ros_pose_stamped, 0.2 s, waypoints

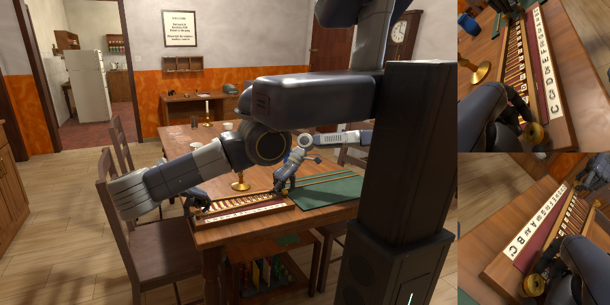R 420 -71 807, 0 -1 -100, -15 99 -1, 20, tips 17 23 107, 17 71 108, 6 44 70, -10 40 63, -22 39 56. L 400 307 808, 0 1 -100, -26 96 1, 20, tips 17 -22 107, 17 -70 108, 7 -45 69, -10 -41 62, -22 -40 55. Base. Camera -413 464 1375, 88 -30 -36, -33 -94 -1
right_pose: {position: {x: 0.4195, y: -0.0706, z: 0.8073}, orientation: {x: 0.075, y: -0.997, z: 0.004, w: 0.001}}
right_gripper: {position: 0.0198}
right_thumb: {thumb_x: 0.0165, thumb_y: 0.0228, thumb_z: 0.1069}
right_index: {index_x: 0.0170, index_y: 0.0713, index_z: 0.1083}
right_middle: {middle_x: 0.0064, middle_y: 0.0439, middle_z: 0.0703}
right_ring: {ring_x: -0.0099, ring_y: 0.0400, ring_z: 0.0625}
right_little: {little_x: -0.0218, little_y: 0.0394, little_z: 0.0557}
left_pose: {position: {x: 0.3997, y: 0.3074, z: 0.8077}, orientation: {x: 0.133, y: -0.991, z: -0.003, w: 0.002}}
left_gripper: {position: 0.0202}
left_thumb: {thumb_x: 0.0174, thumb_y: -0.0223, thumb_z: 0.1068}
left_index: {index_x: 0.0167, index_y: -0.0705, index_z: 0.1081}
left_middle: {middle_x: 0.0067, middle_y: -0.0446, middle_z: 0.0694}
left_ring: {ring_x: -0.0097, ring_y: -0.0406, ring_z: 0.0620}
left_little: {little_x: -0.0218, little_y: -0.0398, little_z: 0.0553}
base: {forward: 0.0000, left: 0.0000, turn_left: 0.000}

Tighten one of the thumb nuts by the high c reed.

right_pose: {position: {x: 0.4185, y: -0.0692, z: 0.8079}, orientation: {x: 0.277, y: -0.961, z: 0.002, w: -0.002}}
right_gripper: {position: 0.0189}
right_thumb: {thumb_x: 0.0166, thumb_y: 0.0231, thumb_z: 0.1068}
right_index: {index_x: 0.0169, index_y: 0.0702, index_z: 0.1072}
right_middle: {middle_x: 0.0064, middle_y: 0.0437, middle_z: 0.0735}
right_ring: {ring_x: -0.0100, ring_y: 0.0401, ring_z: 0.0638}
right_little: {little_x: -0.0215, little_y: 0.0391, little_z: 0.0563}
left_pose: {position: {x: 0.3992, y: 0.3093, z: 0.8080}, orientation: {x: 0.328, y: -0.945, z: -0.002, w: 0.003}}
left_gripper: {position: 0.0195}
left_thumb: {thumb_x: 0.0174, thumb_y: -0.0221, thumb_z: 0.1064}
left_index: {index_x: 0.0165, index_y: -0.0705, index_z: 0.1081}
left_middle: {middle_x: 0.0057, middle_y: -0.0436, middle_z: 0.0744}
left_ring: {ring_x: -0.0097, ring_y: -0.0406, ring_z: 0.0640}
left_little: {little_x: -0.0218, little_y: -0.0395, little_z: 0.0568}
base: {forward: 0.0001, left: 0.0000, turn_left: 0.000}
